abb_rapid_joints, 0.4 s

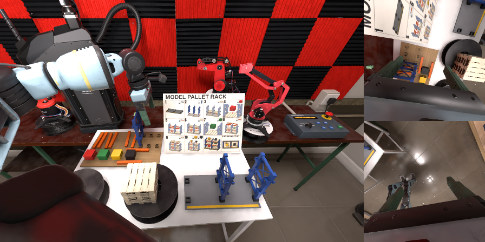R joints 110 87 -66 127 -78 107 -138, 338 -409 313, 0 -1 -100, 0 -100 1, 110. L joints 123 60 -97 92 99 -84 -32, 536 370 248, 6 -12 -99, -89 -45 0, 104. Torso joints 434. Base. Head 27 40. Camera 175 39 604, 68 35 -64, 45 -89 0
T_ROB_R: MoveAbsJ [110.3,87.0,-66.0,127.3,-77.5,106.6,-137.9], vmax, fine, tool0;
T_ROB_R: g_MoveTo 110.0;
T_ROB_L: MoveAbsJ [123.1,60.4,-97.0,91.6,98.7,-84.4,-32.3], vmax, fine, tool0;
T_ROB_L: g_MoveTo 104.0;
Set_torso [433.8];
Set_base [0.0,0.0,0.0];
Set_head [26.9,40.0];

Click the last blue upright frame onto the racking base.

T_ROB_R: MoveAbsJ [110.1,87.0,-66.2,127.3,-77.7,106.4,-138.0], vmax, fine, tool0;
T_ROB_L: MoveAbsJ [123.3,62.8,-98.5,78.6,99.7,-85.7,-47.6], vmax, fine, tool0;
Set_torso [435.0];
